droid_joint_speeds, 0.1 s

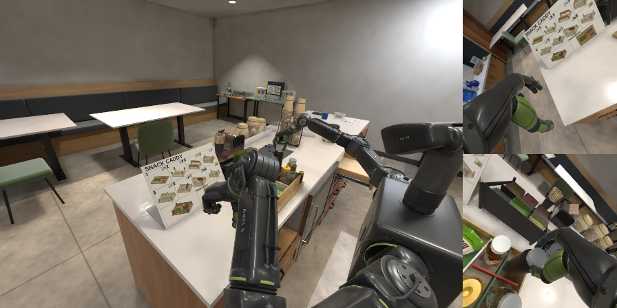R joints 100 61 -81 71 81 -71 11, 597 -442 429, 1 0 -100, 100 -2 1, 34, tips 16 22 124, 24 71 126, 6 71 125, -10 43 56, -22 42 51. L joints 109 68 -70 118 85 -96 48, 423 288 502, 0 1 -100, -100 0 0, 71, tips 15 -4 125, 24 -90 126, 7 -90 125, -10 -41 66, -22 -39 59. Torso joints 442. Base. Camera 154 604 888, 56 -71 -43, -78 -63 4

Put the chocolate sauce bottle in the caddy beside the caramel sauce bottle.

[-0.21, 0.05, -0.01, 0.07, -0.04, 0.22, 0.04, 0.80, 0.000, 0.000, 0.000, 0.000, 0.000, 0.000, 0.000, 0.000, 0.000, 0.000, 0.000, 0.000, 0.000, 0.000, 0.000, 0.00, 0.00, 0.00, 0.00, 0.00, 0.00, 0.00, 0.26, 0.000, 0.000, 0.000, 0.000, 0.000, 0.000, 0.000, 0.000, 0.000, 0.000, 0.000, 0.000, 0.000, 0.000, 0.000, 0.000, 0.000, 0.000, 0.00]
